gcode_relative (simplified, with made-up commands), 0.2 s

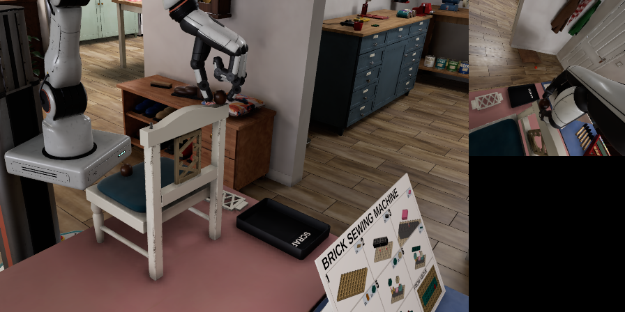R 635 -175 1145, 0 -1 -100, 92 39 0, 15, tips 17 42 176, 28 94 178, 9 63 99, -14 59 88, -31 58 80. Base. Camera 955 -1099 1460, -26 86 -44, 95 31 5

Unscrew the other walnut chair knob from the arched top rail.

G91 G1 X0.0 Y0.0 Z0.0 A0.0 B0.0 C0.0 S16.9
M100 (thumb) 13.0 -7.0 1.2
M100 (index) -13.6 3.7 1.2
M100 (middle) 0.0 -2.0 6.3
M100 (ring) 0.1 -1.9 5.8
M100 (little) -0.5 -1.1 2.0
